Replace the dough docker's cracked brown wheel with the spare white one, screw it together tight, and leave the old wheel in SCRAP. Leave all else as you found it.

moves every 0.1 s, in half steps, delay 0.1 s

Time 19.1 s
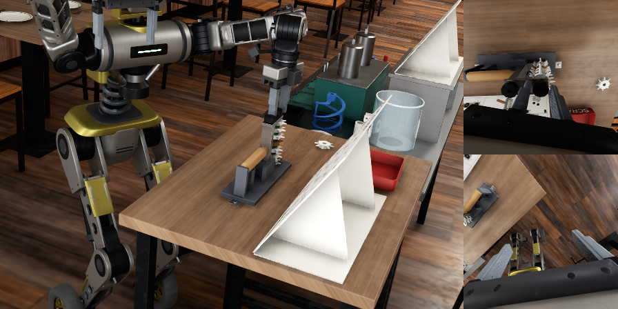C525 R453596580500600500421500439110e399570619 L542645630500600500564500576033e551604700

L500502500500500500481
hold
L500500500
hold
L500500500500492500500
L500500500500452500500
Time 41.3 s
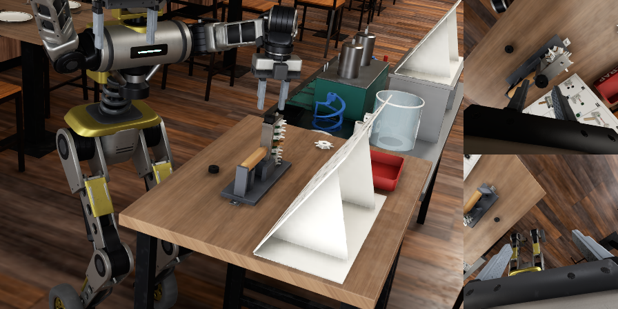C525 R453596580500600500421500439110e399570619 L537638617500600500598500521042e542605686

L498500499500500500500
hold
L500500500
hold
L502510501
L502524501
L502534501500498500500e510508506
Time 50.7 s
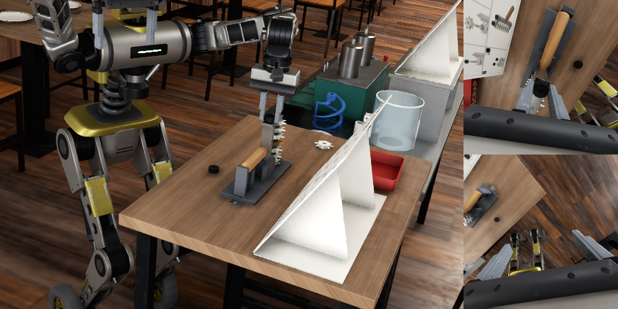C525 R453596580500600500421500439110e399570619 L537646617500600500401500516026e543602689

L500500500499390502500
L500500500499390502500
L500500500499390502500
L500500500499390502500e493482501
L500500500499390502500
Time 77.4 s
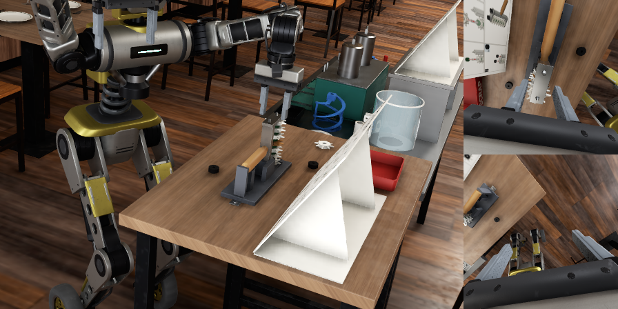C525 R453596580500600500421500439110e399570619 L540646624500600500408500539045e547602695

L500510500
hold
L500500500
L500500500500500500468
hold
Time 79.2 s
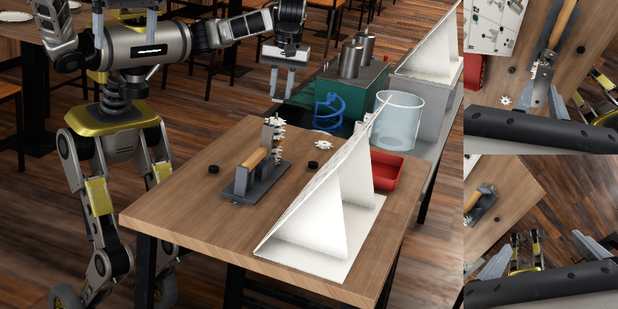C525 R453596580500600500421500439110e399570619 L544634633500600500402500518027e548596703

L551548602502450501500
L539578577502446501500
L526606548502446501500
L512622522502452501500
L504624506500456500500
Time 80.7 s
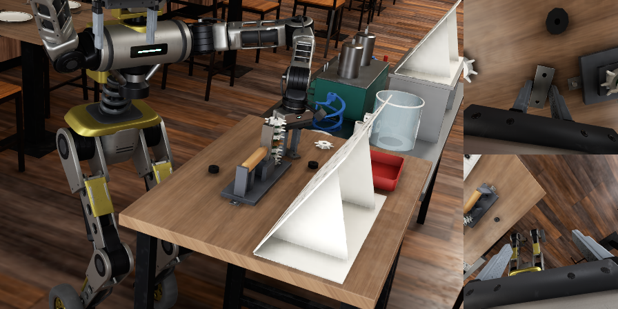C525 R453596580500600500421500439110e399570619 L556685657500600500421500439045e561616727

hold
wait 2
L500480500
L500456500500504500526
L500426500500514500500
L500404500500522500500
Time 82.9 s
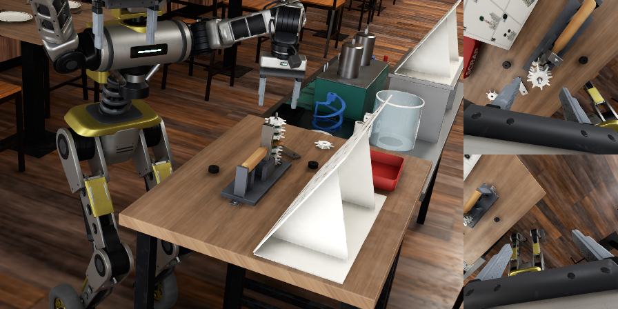C525 R453596580500600500421500439110e399570619 L542640630500600500400500500072e548599700

hold
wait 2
L502522501
L504546502
L504568502e514522508
L500578500
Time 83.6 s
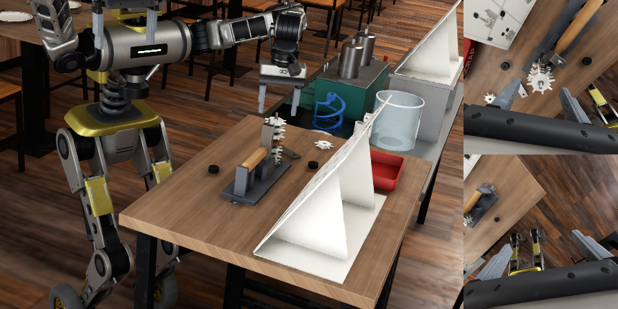C525 R453596580500600500421500439110e399570619 L542647630500600500400500500072e550601701

L499568502
L499550502
L498528499
L501512498
L500502500
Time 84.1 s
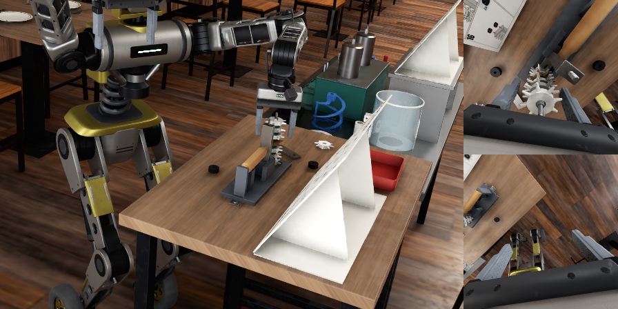C525 R453596580500600500421500439110e399570619 L542661630500600500400500500072e552607702

hold
hold
hold
L500500500500500500460
L500500500500500500460
L500500500500500500476
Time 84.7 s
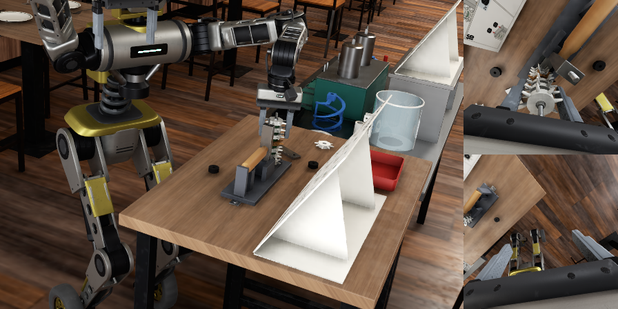C525 R453596580500600500421500439110e399570619 L542661630500600500400500500054e552607702

hold
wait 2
L500480500
L500456500
L500436500
L500428500
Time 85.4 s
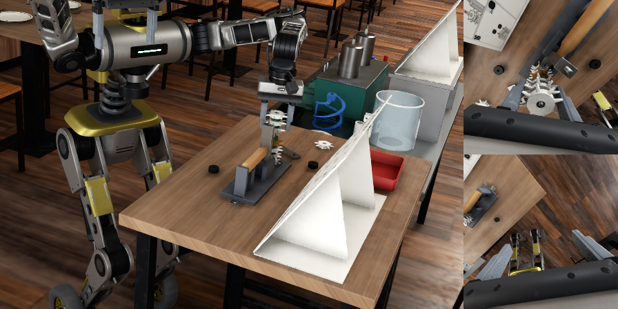C525 R453596580500600500421500439110e399570619 L542655630500600500400500500053e552605702

L500426500
L497428501500502500500
L482436507500504500500
L461450516500504500500
L434486529500506500500e497478518
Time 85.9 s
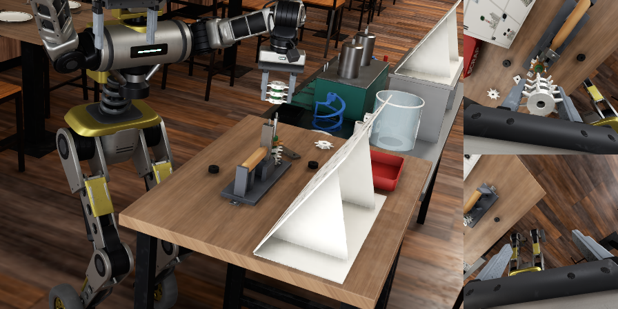C525 R453596580500600500421500439110e399570619 L539636631500600500400500502053e548597701

L413520537500506500500
L407546541500506500500
L413564537499508502500
L434586529501508503500
L457602519501508503500
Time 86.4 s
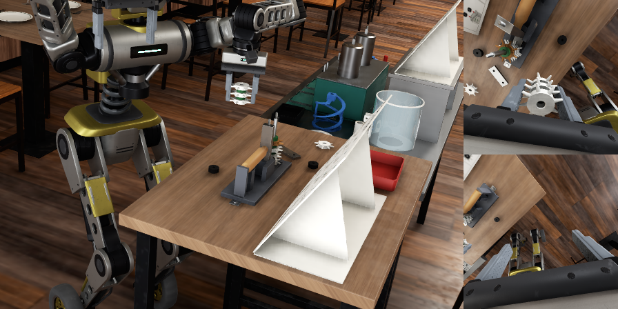C525 R453596580500600500421500439110e399570619 L517646641500600499400500509053e549596706

L479612509502506501500
L493616501500506500500e513542486
L498610499499506502500
L500594500499506502500
L500568500
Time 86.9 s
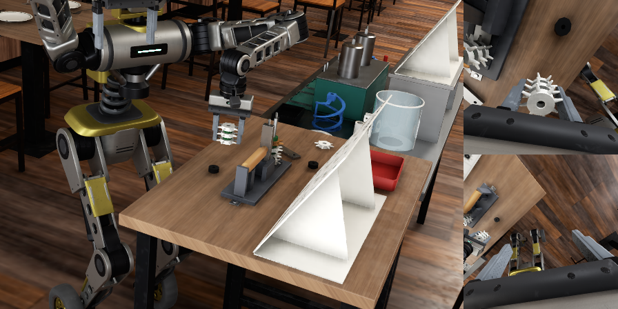C525 R453596580500600500421500439110e399570619 L513676643499600500401499514053e553607702

L500542500
L500520500
L500508500
L500502500
hold
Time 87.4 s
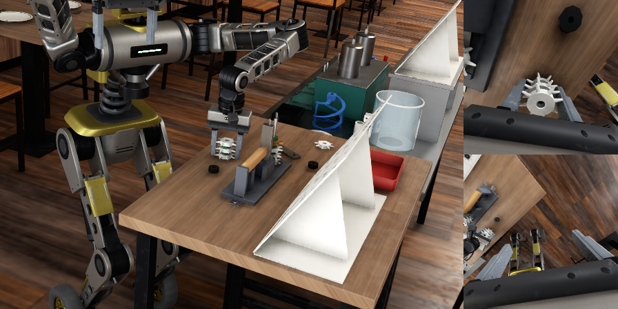C525 R453596580500600500421500439110e399570619 L513684643499600500401499515053e553612700

hold
L500500500500500500510
L500500500500500500503
L500500500500500500504
hold
hold
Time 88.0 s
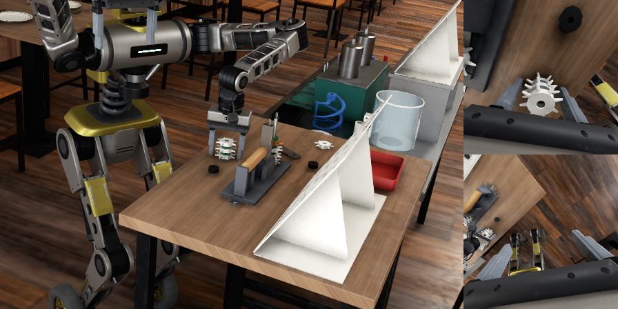C525 R453596580500600500421500439110e399570619 L513684643499600500401499516065e553612700

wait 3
L502480501
L502456501
L500426500
L500404500500498500476
L503392499500494500500e487446516
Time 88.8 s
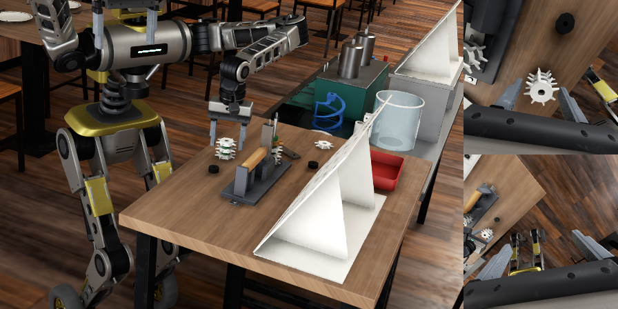C525 R453596580500600500421500439110e399570619 L513675643499600500401499515065e553608702

L505388498500492500500
L522392490501492498500
L543402481501492498500
L564422471500492500500
L582440465502492501500
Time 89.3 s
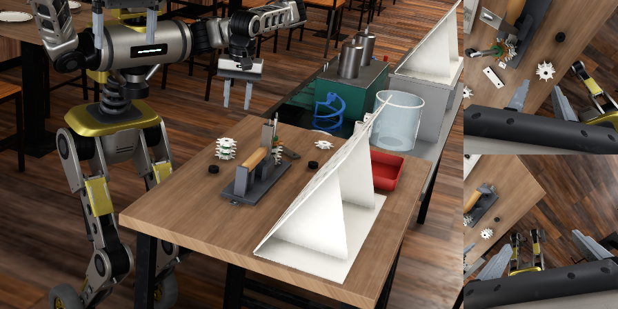C525 R453596580500600500421500439110e399570619 L518645640500600500400500509041e550596705

L591458460500492500500
L588476461500492500500
L566506471501494498500
L540532482501494498500
L521532491
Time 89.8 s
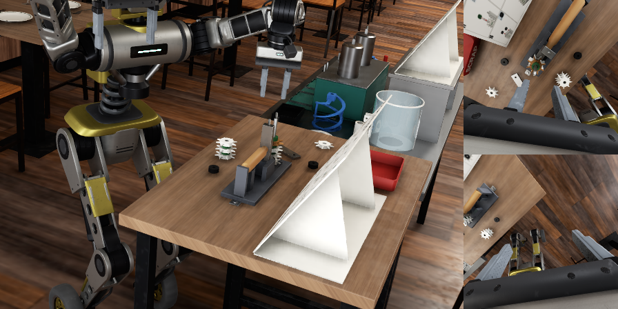C525 R453596580500600500421500439110e399570619 L540636631499600500400499502041e548597701

L508514497
L500504500
hold
hold
hold
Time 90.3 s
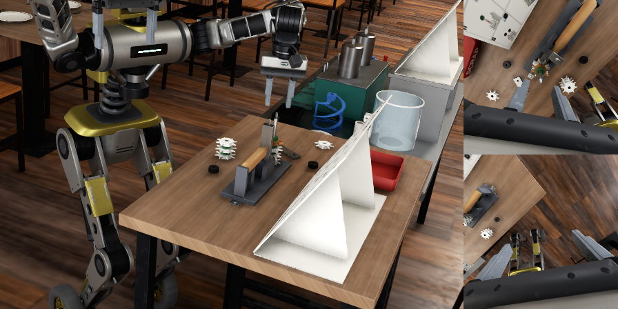C525 R453596580500600500421500439110e399570619 L542640630500600500400500500041e549599701

L500526500
L500552500
L501574498e513524505
L500584500
L500576500
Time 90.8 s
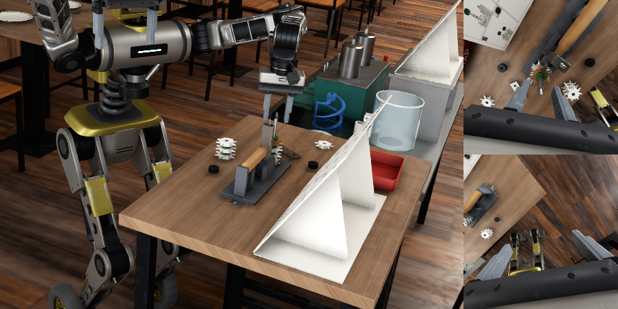C525 R453596580500600500421500439110e399570619 L542653630500600500400500500041e550602701

L500558500
L500532500
L500512500
hold
hold
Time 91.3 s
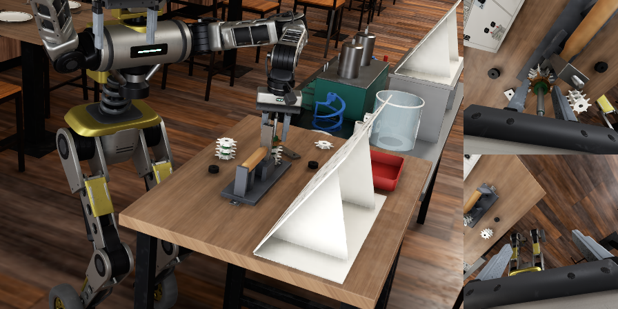C525 R453596580500600500421500439110e399570619 L542663630500600500400500500041e553608701

L500500500500500500478
hold
hold
hold
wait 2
L500476500
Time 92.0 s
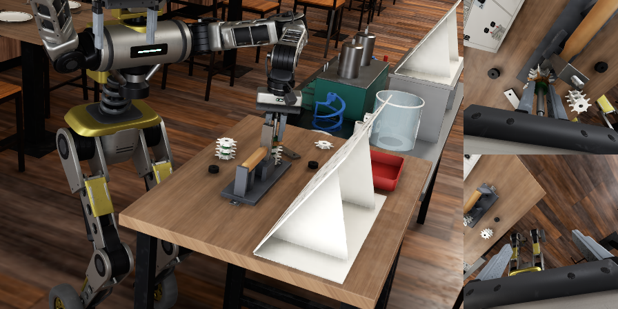C525 R453596580500600500421500439110e399570619 L542663630500600500400500500022e553608701

L500450500
L498430499
L500422500
L500420500
L501422503
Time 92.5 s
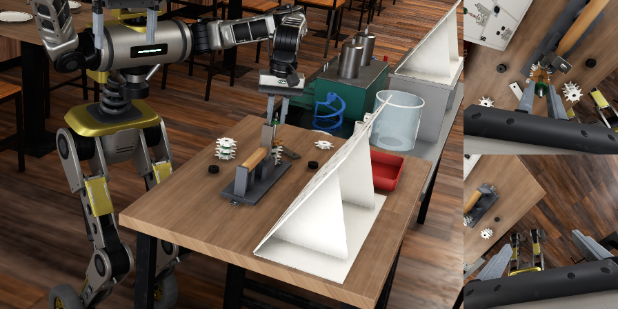C525 R453596580500600500421500439110e399570619 L542650630500600500400500500022e551602701

L513434514
L529454529
L550494551e521498552
L565528567
L573544574
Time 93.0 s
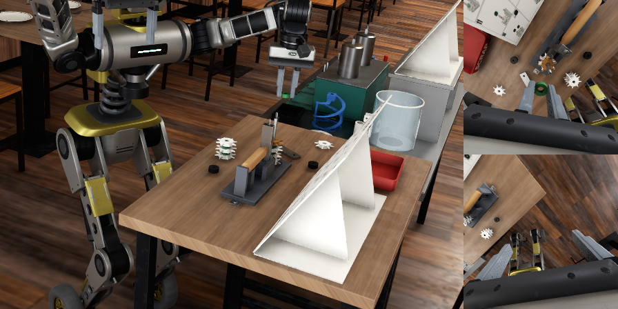C525 R453596580500600500421500439110e399570619 L548636636500600500400500500022e551597707

L574548577
L574548577
L574546577
L574546577
L572548576
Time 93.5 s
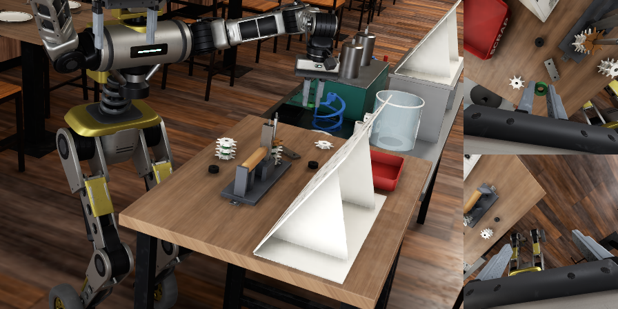C525 R453596580500600500421500439110e399570619 L569648657500600500400500500022e559607728

L566554569e504528558
L558560559e501524548
L535562536
L515562515
L505540504
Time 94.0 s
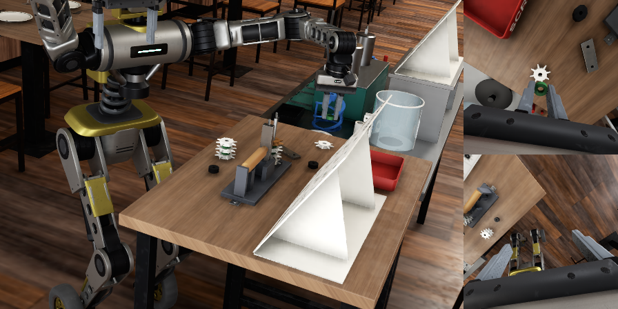C525 R453596580500600500421500439110e399570619 L585664674499600500400499500022e561615742

L502516501
hold
hold
hold
L496512500
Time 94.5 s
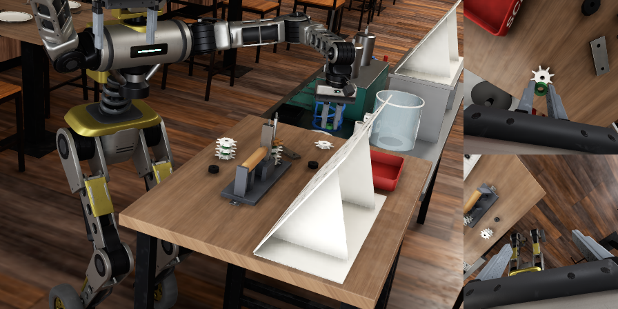C525 R453596580500600500421500439110e399570619 L585670675500600500400500500022e561617743

L491530501
L493544501
L497550501
L500540500
L500526500
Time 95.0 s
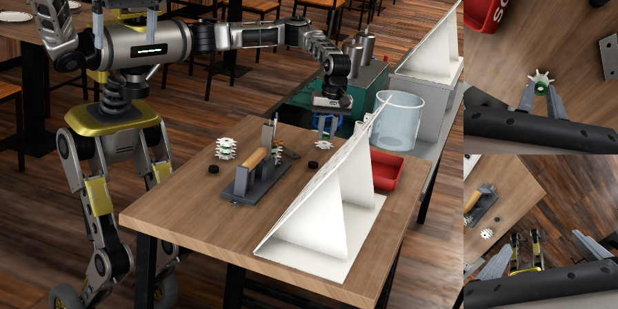C525 R453596580500600500421500439110e399570619 L584679675500600500400500500022e561619743

L499514502
L499508502
hold
L500500500500500500520
hold
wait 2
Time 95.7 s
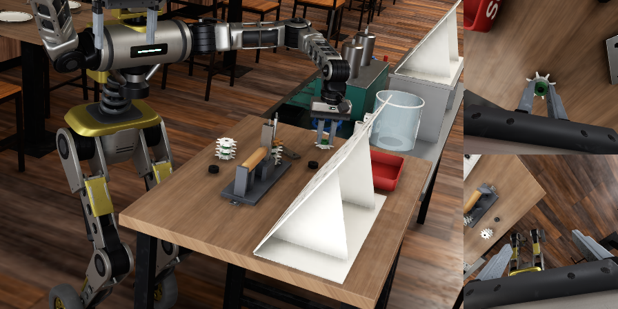C525 R453596580500600500421500439110e399570619 L584682675500600500400500500022e561621743

hold
hold
hold
hold
L500478500
L499454497500500500530
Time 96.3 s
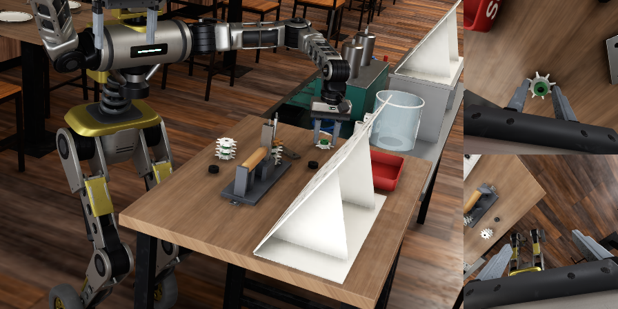C525 R453596580500600500421500439110e399570619 L584682675500600500400500500042e561621743

L488432486
L473418471e497468481
L454418450e497460462
L441428434e495458446
L434434429500500500500
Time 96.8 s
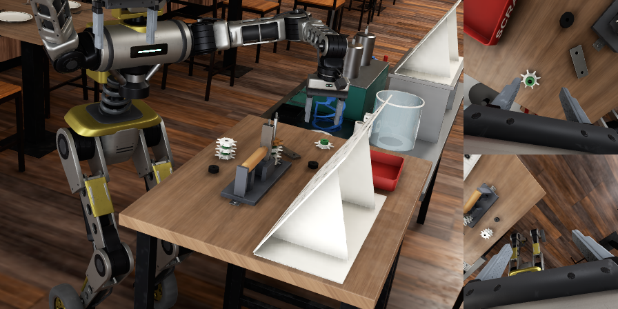C525 R453596580500600500421500439110e399570619 L576662667500600500400500500072e561614739

L433434428
L433434428
L433434428
L434434429
L434436429
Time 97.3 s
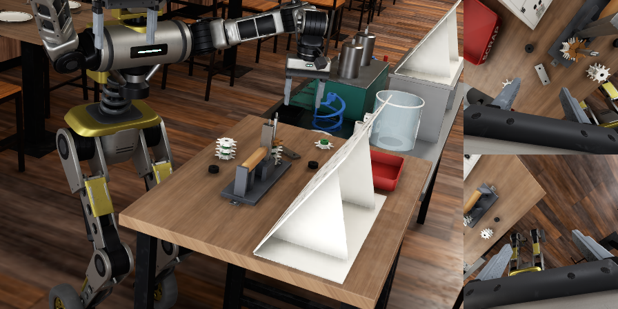C525 R453596580500600500421500439110e399570619 L558643647500600500400500500072e557603720

L433446428
L435466432
L456506451e476490455
L477542473
L491540490
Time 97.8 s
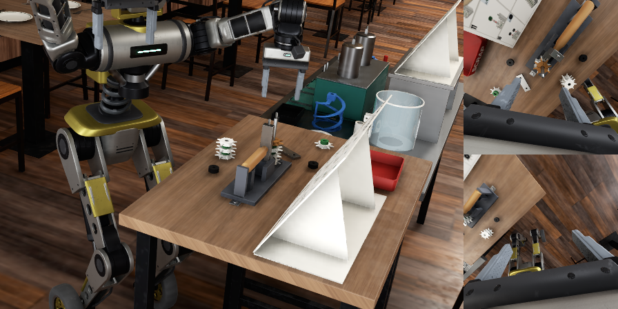C525 R453596580500600500421500439110e399570619 L543636631500600500400500500072e548596701

L499518497
hold
hold
hold
L501518503
L501538503
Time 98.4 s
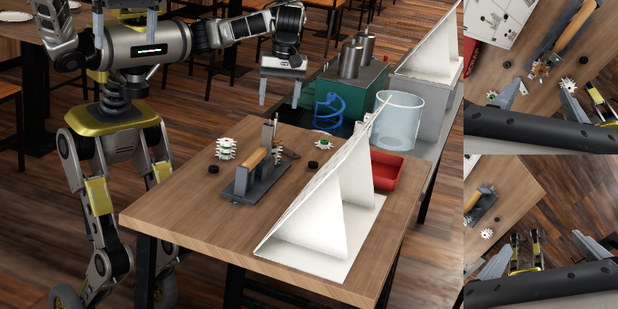C525 R453596580500600500421500439110e399570619 L542640630500600500400500500072e548598701

L502558501
L500568500
L500574500
L500572500
L500558500
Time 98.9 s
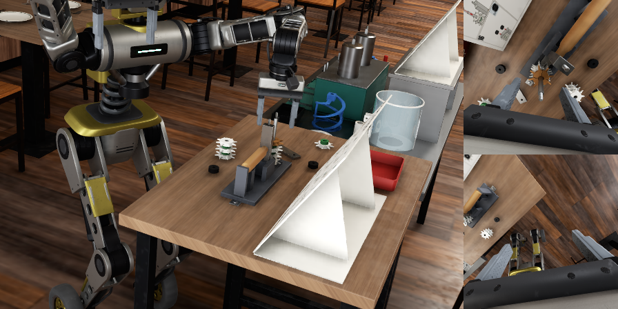C525 R453596580500600500421500439110e399570619 L542656630500600500400500500072e552605702

L500540500
L500522500
L500508500
L500502500
hold
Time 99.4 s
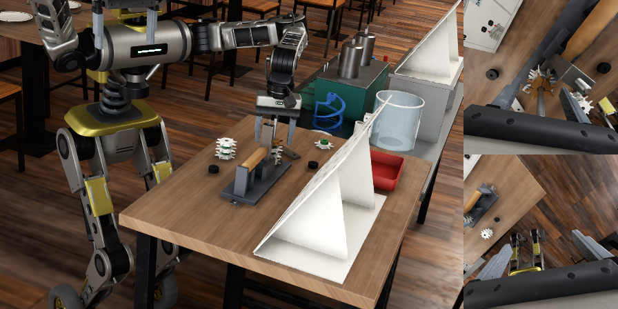C525 R453596580500600500421500439110e399570619 L542666630500600500400500500072e553609702

hold
L500500500500502500479
hold
L500500500500500500500
hold
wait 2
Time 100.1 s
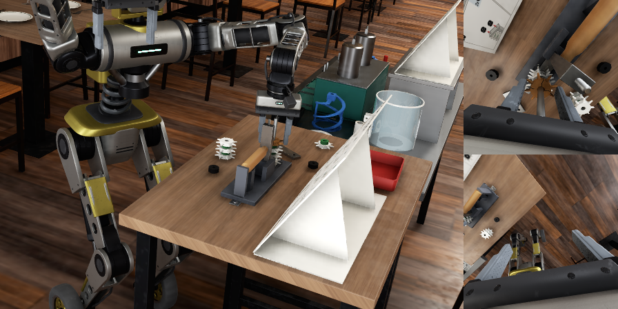C525 R453596580500600500421500439110e399570619 L542666630500600500400500500053e553609702

L500482500
L500462500
L500446500
L500438500
L500434500e486468498
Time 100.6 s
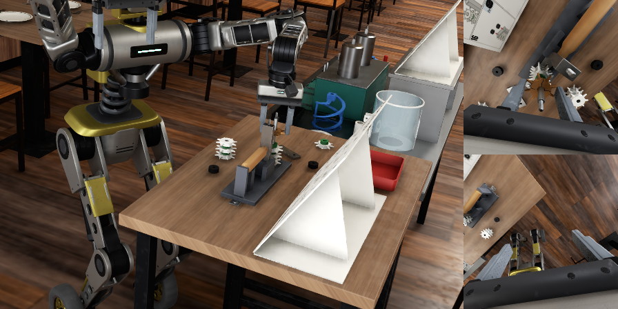C525 R453596580500600500421500439110e399570619 L542657630500600500400500500053e552606702

L500434500e484466497
L498434499
L500434500
L500436500
L500442500
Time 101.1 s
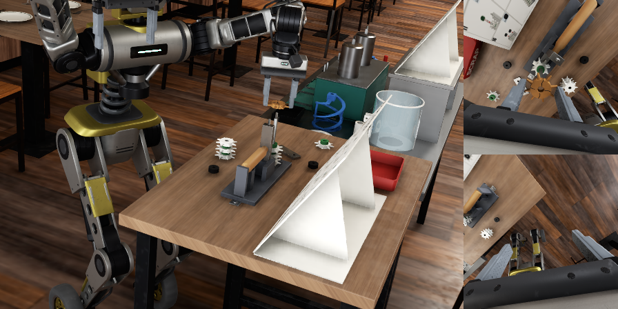C525 R453596580500600500421500439110e399570619 L542639630500600500400500500053e548598701

L500464500
hold
hold
hold
B501500499
B509500489
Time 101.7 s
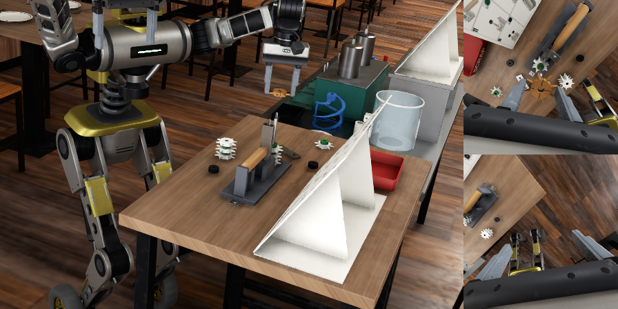C525 R453596580500600500421500439110e399570619 L542632630500600500400500500053e546595700

B524499472
L500502496 B539498457
R499504493 B545498451
R499502497 B541499455
L499498502 B528499468
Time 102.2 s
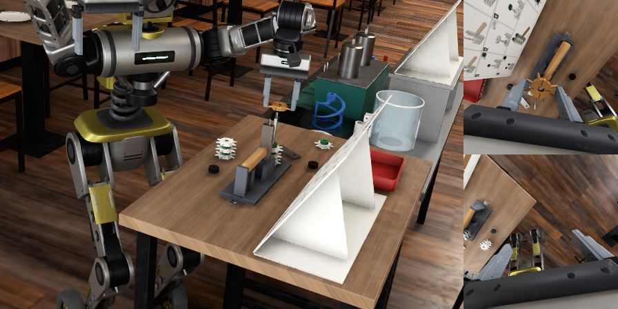C525 R445597565500600500413500450110e397570612 L540633602500600500401500514053e553595675

B511500487
R500498504 L500498504
hold
hold
hold
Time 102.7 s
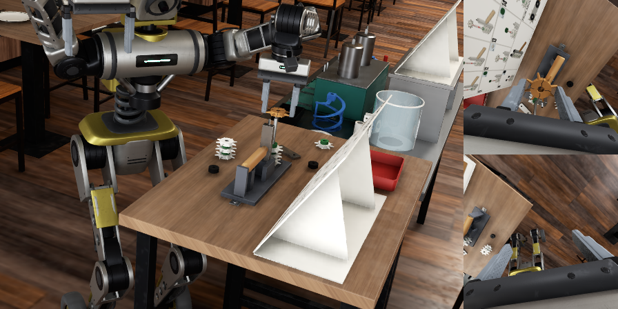C525 R443596561500600500411500453110e396570608 L539632595500600500402500517053e555595663

hold
hold
hold
L504500502
L520500510500496500500
L543500522500492500500
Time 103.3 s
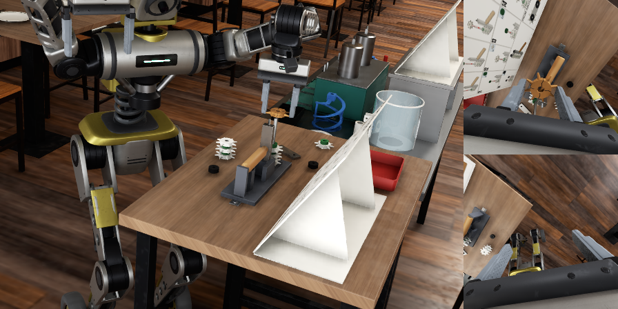C525 R442596561500600500411500454110e396570608 L539632595500600500402500517053e555595663

L572502539500486500500
L596502551500482500500
L607502556500480500500
L610504557500480500500
L610504559500478500500
